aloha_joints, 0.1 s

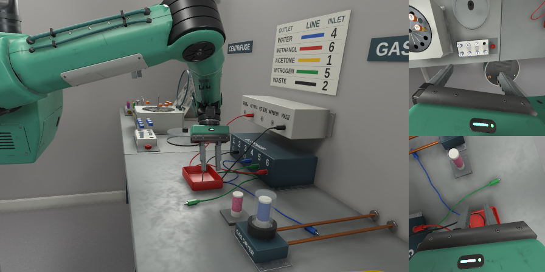R joints 110 17 -122 95 -78 89 -13, 574 -136 78, -5 -44 -90, -99 12 0, 32. L joints 127 80 -92 123 112 -109 33, 402 398 309, 10 -2 -99, -25 -97 0, 110. Torso joints 585. Base. Camera 316 -828 360, 31 92 -25, 95 -30 6
[2.210, 1.391, -1.606, 2.150, 1.949, -1.908, 0.575, 1.00, 1.919, 0.292, -2.137, 1.656, -1.361, 1.547, -0.235, 0.29, 0.585, 0.000, 0.000, 0.000]

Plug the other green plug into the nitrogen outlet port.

[2.212, 1.390, -1.605, 2.148, 1.951, -1.910, 0.576, 1.00, 1.916, 0.336, -2.142, 1.648, -1.267, 1.556, -0.046, 0.29, 0.584, 0.000, 0.000, 0.000]
